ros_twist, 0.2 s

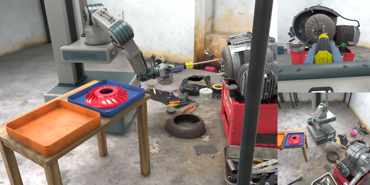R 560 -54 391, 98 13 18, 11 -98 14, 31. Base. Camera 746 -1589 952, -25 87 -42, 97 25 -6

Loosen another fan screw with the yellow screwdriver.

twist: {linear: {x: 0.001, y: -0.005, z: 0.003}, angular: {x: -1.96, y: -0.23, z: -0.37}}
gripper: {position: 0.021}
cmd_vel: {linear: {x: 0.000, y: 0.000}, angular: {z: 0.00}}
